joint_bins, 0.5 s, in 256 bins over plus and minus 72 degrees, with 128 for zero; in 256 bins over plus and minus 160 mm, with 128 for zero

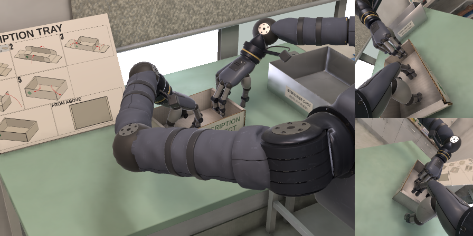R joints 82 27 -91 67 122 -59 -63, 597 -58 49, 0 7 -100, -2 100 7, 60, tips 15 9 124, 23 84 125, 6 84 126, -10 40 69, -22 40 58. L joints 70 28 -74 66 103 -68 -60, 603 95 17, 0 0 -100, -2 100 0, 46, tips 15 -17 124, 24 -78 125, 6 -78 125, -10 -41 62, -22 -40 56. Torso joints 678. Base. Camera -473 782 882, 72 -44 -54, -53 -84 -1

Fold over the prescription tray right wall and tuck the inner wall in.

132 130 129 132 127 126 132 158 128 128 128 128 128 128 128 128 128 128 128 127 128 127 130 132 131 130 134 128 124 134 126 128 128 128 128 128 128 128 128 128 128 128 129 128 129 129 128 128 128 128
